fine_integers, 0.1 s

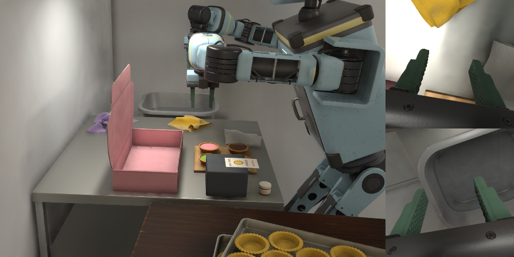R 453 -337 194, 1 -1 -100, 99 -10 1, 60. L 434 -44 120, 0 -13 -99, -100 -5 0, 53. Base. Camera 460 1450 580, 0 -94 -35, -100 -1 3
45333,-33662,19420,23258,20999,16,6033,43390,-4417,12010,22032,-21047,1370,5298,0,0,0

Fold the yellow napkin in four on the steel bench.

45347,-33665,19390,23261,21003,21,6033,42564,-6925,11314,22569,-20823,1135,4798,4,6,0
